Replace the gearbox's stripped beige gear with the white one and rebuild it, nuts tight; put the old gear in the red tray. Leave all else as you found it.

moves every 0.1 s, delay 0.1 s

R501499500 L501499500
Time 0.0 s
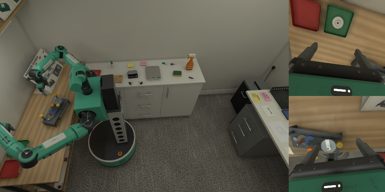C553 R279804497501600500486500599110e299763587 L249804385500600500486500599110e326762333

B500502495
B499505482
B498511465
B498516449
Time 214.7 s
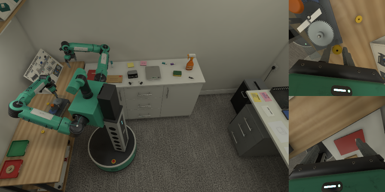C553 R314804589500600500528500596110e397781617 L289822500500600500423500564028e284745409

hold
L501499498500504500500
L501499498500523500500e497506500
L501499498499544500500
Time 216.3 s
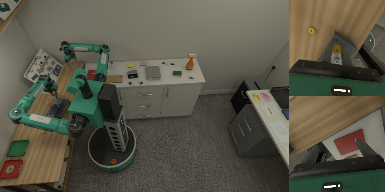C553 R314804589500600500528500596110e397781617 L289822500500600500599500511026e276764407

L501499498499557501500e498510503
L501499498499557501500
L501499498500557501500
L500499498500557501500e498510502
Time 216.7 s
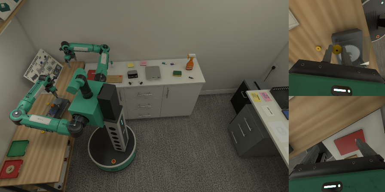C553 R314804589500600500528500596110e397781617 L289822500500600500576500435026e275769408

L500499498500557501500
L501499498500557501500
L500499498500557501500e499507502
L501499498500557501500
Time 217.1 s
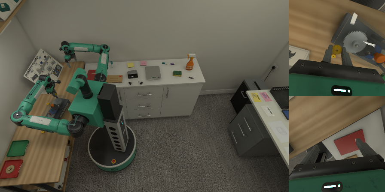C553 R314804589500600500528500596110e397781617 L289822500500600500504500400026e274773408

L501499498500557500500
L500499498500555500500e499508502
L500499498500543500500
L500499498500530501500
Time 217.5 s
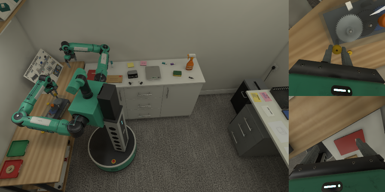C553 R314804589500600500528500596110e397781617 L289822500500600500430500429026e274776408

L500499498500516501500
hold
hold
L500499497500500500510
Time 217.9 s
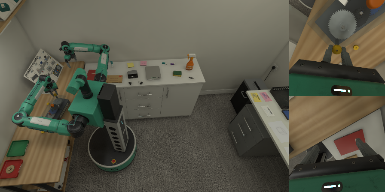C553 R314804589500600500528500596110e397781617 L289822500500600500413500451026e274777408

L500499497500499500508
L501499498
hold
L502499500500496500500
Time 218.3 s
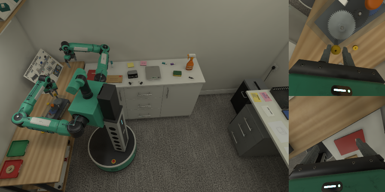C553 R314803589500600500528500596110e397781617 L288822499500600500413500451034e274777408

L501499500500477500500
L501499499500456500500e501493501
L501499499500445500500
L501499499500443500500
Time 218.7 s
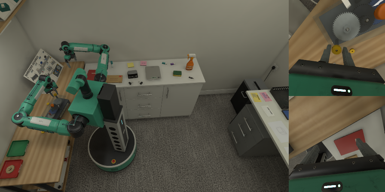C553 R314804589500600500528500596110e397781617 L289822500500600500433500426034e274776408

L501500499500443500500e502491501
L500499499501443500500
L500498499501443500500
L501499498500443500500e502490501
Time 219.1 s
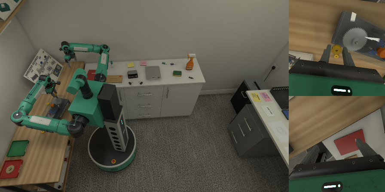C553 R314804589500600500528500596110e397782617 L288822500500600500509500400034e274772408

L501499498500442500500
L501499499501442500500
L501499499501442500500e502491500
L501499499500443499500
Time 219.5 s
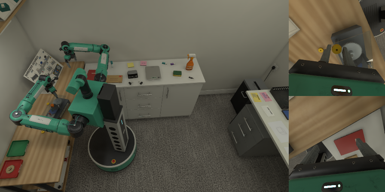C553 R314804589500600500528500596110e397781617 L289822500500600500580500440034e275768407

L501499499500443499500e504487502
L501499499500443500500
L501498499501443500500
L501499499501442500500e504487501
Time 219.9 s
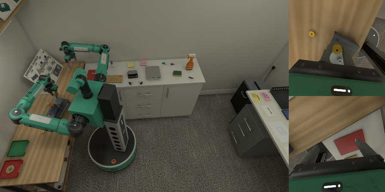C553 R314804589500600500528500596110e397782617 L288822500500600500598500518034e277763407

L501500498500442500500
L501499499500443500500
L501499499501443500500e505487502
L500499499501443500500
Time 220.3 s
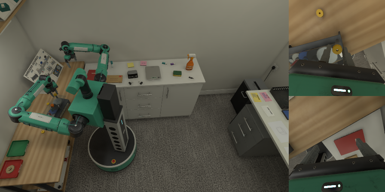C553 R314804589500600500528500596110e397781617 L289822500500600500553500585034e278758408

L501499499500443500500e507484503
L501499499500443500500
L501498499501443500500e508483503
L501499499501445500500
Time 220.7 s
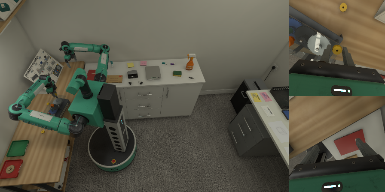C553 R314804589500600500528500596110e397781617 L289822500500600499473500596034e281751409

L501499498501459500500
L501499499500475500466e505492503
L500499498500488500500
L501499499
